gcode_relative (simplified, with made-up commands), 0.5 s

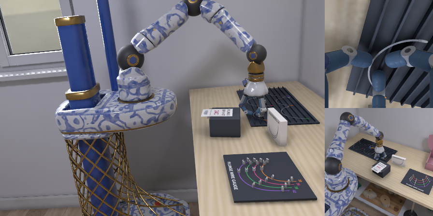R 553 -37 15, -1 0 -100, 98 -21 -1, 20, tips 0 -18 133, 15 9 132, -15 9 132. Base. Camera 308 -1174 480, -11 94 -33, 99 8 -10

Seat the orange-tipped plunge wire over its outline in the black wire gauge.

G91 G1 X7.2 Y-1.8 Z0.1 A0.0 B0.0 C0.0 S6.2
M100 (thumb) 0.0 7.8 -0.1
M100 (index) -6.2 -3.3 0.6
M100 (middle) 6.2 -3.3 0.6
